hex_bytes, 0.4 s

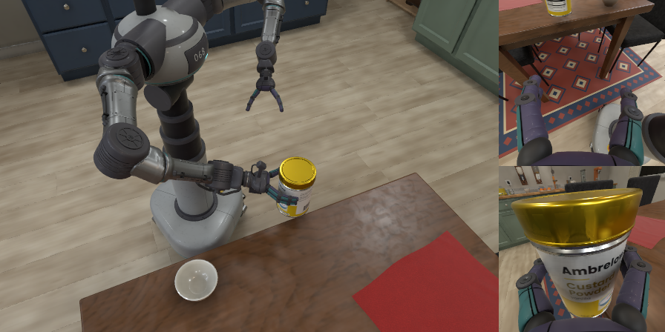R 91 633 491, 99 13 -9, -9 0 -100, 70, tips 0 -40 97, 8 41 97, -8 41 97. L 35 662 805, -5 51 -86, -100 5 8, 83, tips 0 50 96, 8 -49 97, -8 -49 97. Camera 743, -1 75 66, 100 2 0

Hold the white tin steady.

8283B2894BE17F577B55F8008008008008008008008008009184C8901779B6F7B5000800800800800800800800800800
